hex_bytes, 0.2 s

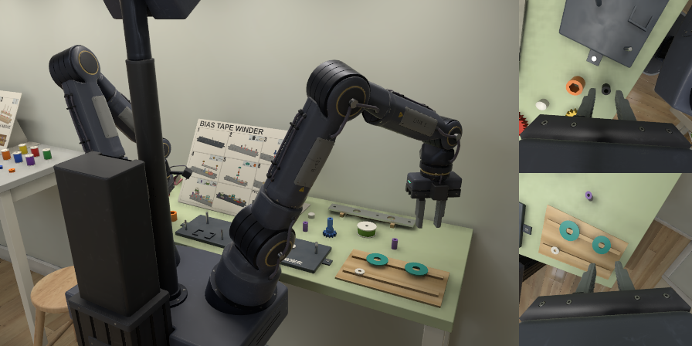R 391 510 947, 0 100 0, 100 0 2, 33. L -309 622 1226, 0 100 0, -15 0 -99, 34. Base. Camera 663, -1 37 93, 100 2 0

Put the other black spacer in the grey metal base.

800800800800800800B3B7FE8088A1800800800B14800800800
